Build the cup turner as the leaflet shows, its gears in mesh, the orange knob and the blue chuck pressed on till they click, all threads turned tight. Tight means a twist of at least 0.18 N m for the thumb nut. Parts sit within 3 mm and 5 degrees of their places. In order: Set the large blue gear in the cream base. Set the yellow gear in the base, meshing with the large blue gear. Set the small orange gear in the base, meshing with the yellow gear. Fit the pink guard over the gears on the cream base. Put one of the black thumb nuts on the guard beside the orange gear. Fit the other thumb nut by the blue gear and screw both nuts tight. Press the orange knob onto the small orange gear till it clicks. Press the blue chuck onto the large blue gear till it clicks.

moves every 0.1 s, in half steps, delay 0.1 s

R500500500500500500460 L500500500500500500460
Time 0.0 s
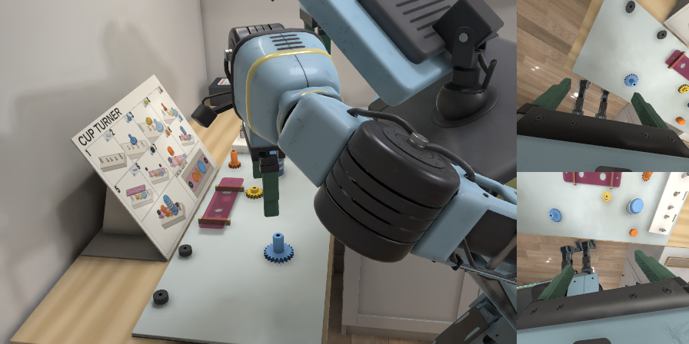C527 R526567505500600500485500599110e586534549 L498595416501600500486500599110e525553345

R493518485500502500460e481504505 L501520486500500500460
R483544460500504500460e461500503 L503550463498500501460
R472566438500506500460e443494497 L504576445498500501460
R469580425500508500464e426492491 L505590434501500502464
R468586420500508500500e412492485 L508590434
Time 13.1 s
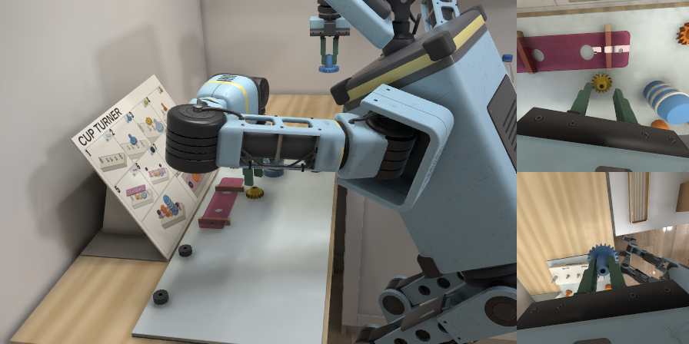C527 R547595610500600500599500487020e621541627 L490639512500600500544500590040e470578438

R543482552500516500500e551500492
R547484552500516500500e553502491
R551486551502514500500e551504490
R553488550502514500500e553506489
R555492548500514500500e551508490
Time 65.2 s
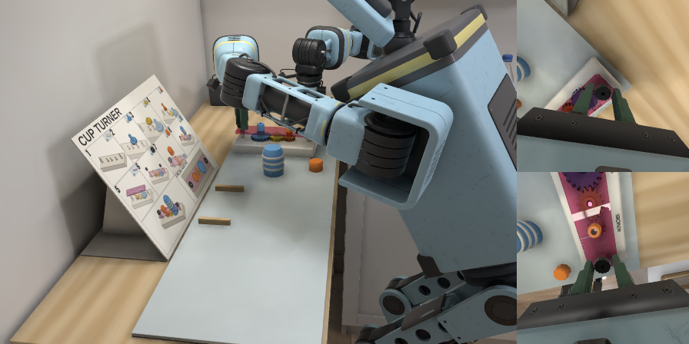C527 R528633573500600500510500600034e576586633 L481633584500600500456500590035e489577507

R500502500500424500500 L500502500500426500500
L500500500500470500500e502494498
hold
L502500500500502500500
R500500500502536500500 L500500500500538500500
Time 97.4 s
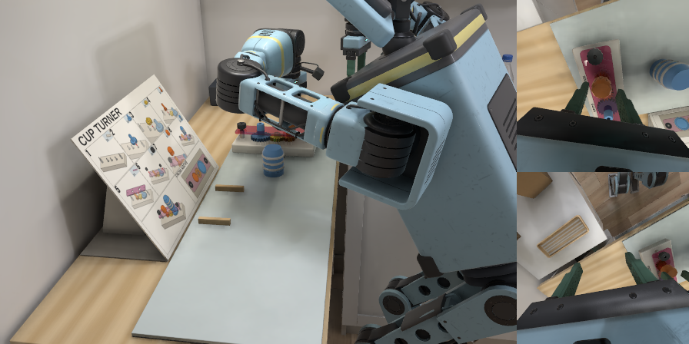C527 R565607601500600500453500412078e626575642 L515625575500600500439500421055e486576503

R431514432 L467470386500500500540e449480402
R421514422 L467482378e451490390
R421514422 L471488377
R421516422 L471490377
R419514423e389480457 L469490380
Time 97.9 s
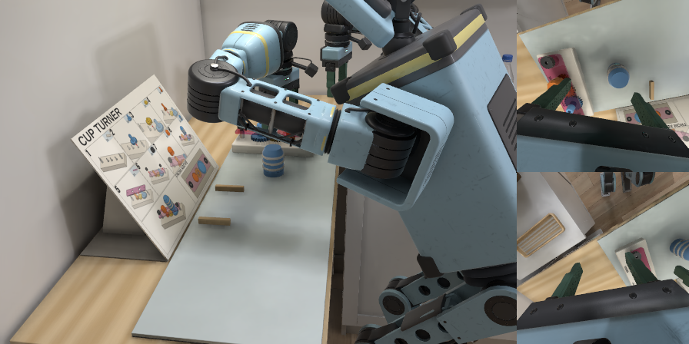C527 R545610582500600500453500412078e592568637 L506616542500600501439501421110e471572470

R419516421e394482448 L469490378
R419516423e401488443 L469490376
R421516422 L469490378
R419514423 L469488380e518512368
R421516422 L472490381e531512369
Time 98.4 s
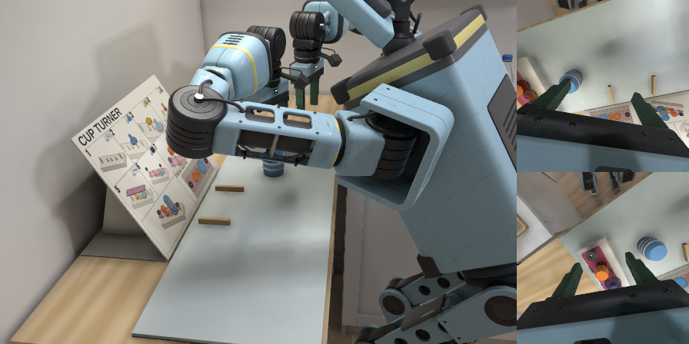C527 R522615560500600500453500412078e565565620 L498613509500600501439501421110e471575435

R423520424 L474490391e537516382
R429524431 L477492407e539518402
R443528448 L482494432
R460532465 L489496455498500500500
R480530484 L495498476
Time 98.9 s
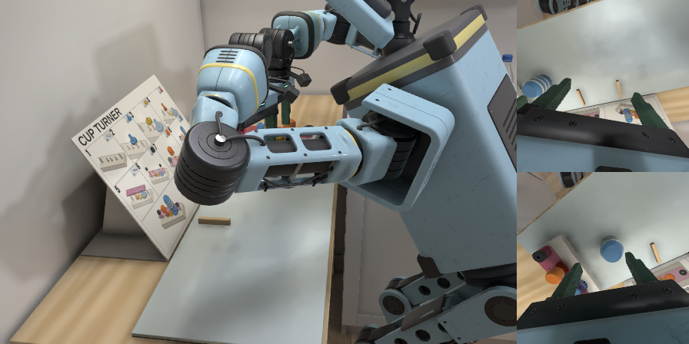C527 R505620543500600500453501412078e551567605 L492610485500600501439501421110e479579412

R493526495
R500518500
hold
hold
R500500500
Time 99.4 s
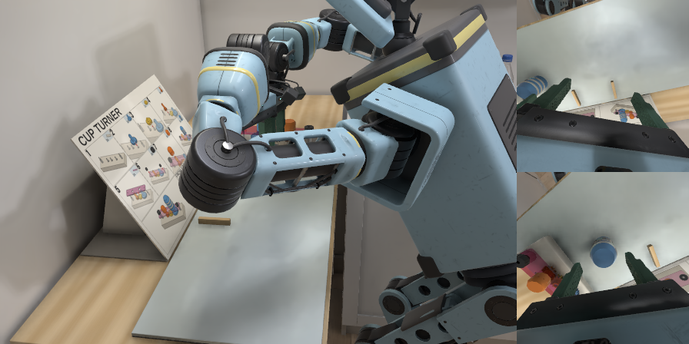C527 R502626541500600500453500412078e548570603 L491610482500600500439500421110e481580410

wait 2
R498518500
R498536498
R500546498
R500548500
R500544500
